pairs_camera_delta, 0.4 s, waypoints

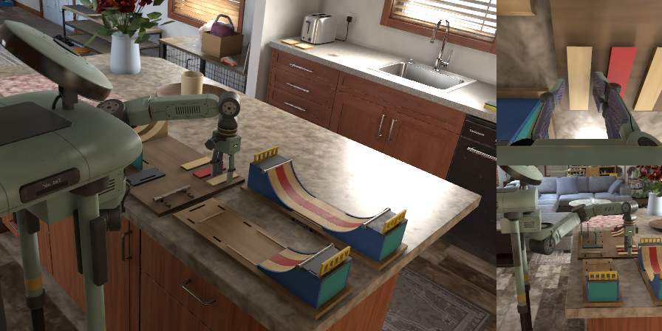R -83 28 1673, -10 88 46, -71 -39 58, 49. Base. Camera 837, 10 -88 -46

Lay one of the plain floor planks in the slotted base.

position x=+0 y=+0 z=+0 grip=-40 | base forward=+0 left=+0 turn_left=+0.0
